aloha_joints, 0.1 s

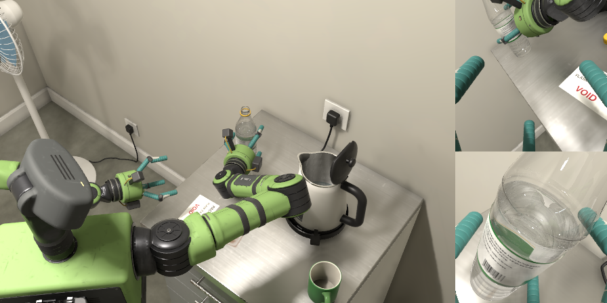R joints 80 68 -119 107 -20 -66 -116, 581 -438 78, 89 -40 -20, -4 -53 85, 102. L joints 84 16 -118 110 143 30 120, 431 -187 113, 33 -92 -21, -94 -34 0, 102. Torso joints 743. Camera -536 -324 1340, 65 -2 -76, -8 -100 -4
[1.467, 0.285, -2.052, 1.914, 2.496, 0.519, 2.095, 1.00, 1.390, 1.191, -2.078, 1.862, -0.342, -1.156, -2.028, 1.00, 0.743]

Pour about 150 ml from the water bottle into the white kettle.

[1.466, 0.285, -2.051, 1.914, 2.495, 0.518, 2.095, 1.00, 1.389, 1.187, -2.076, 1.852, -0.339, -1.150, -2.027, 0.99, 0.743]
